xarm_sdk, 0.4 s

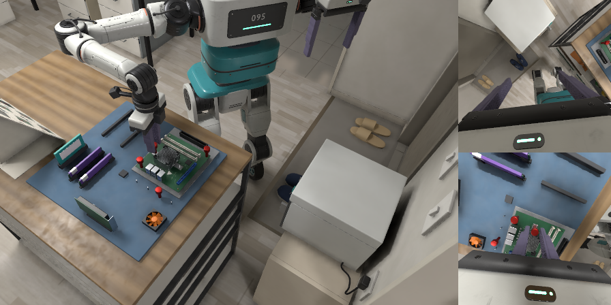R 337 -413 85, 0 0 -100, -75 66 0, 27. L 346 136 327, 0 0 -100, 0 -100 0, 128. Base. Camera 1029 -497 903, -56 28 -78, 38 92 6
right.set_servo_cartesian([336.8, -413.4, 84.8, 179.9, -0.1, -131.4])
right.set_gripper_position(181)
left.set_servo_cartesian([346.4, 136.0, 326.8, 180.0, 0.1, 0.0])
left.set_gripper_position(850)
base.move(0.0, 0.0, 0.0)

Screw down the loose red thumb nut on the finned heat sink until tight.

right.set_servo_cartesian([336.8, -413.1, 84.8, 179.9, 0.0, -77.7])
